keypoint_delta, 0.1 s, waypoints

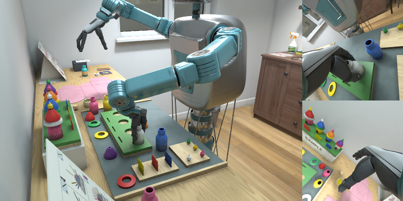R -277 185 1130, 0 100 0, -92 0 -40, 96, tips 15 -12 123, 21 106 124, 4 106 125. L -52 449 780, 1 100 0, -35 0 -94, 44, tips 15 -16 125, 21 -75 126, 4 -75 126. Base. Camera 520, 0 37 93, 100 1 0

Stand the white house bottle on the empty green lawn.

R500500500 L501489500492499482504500518t500509500i500490500m500490500 B500500500
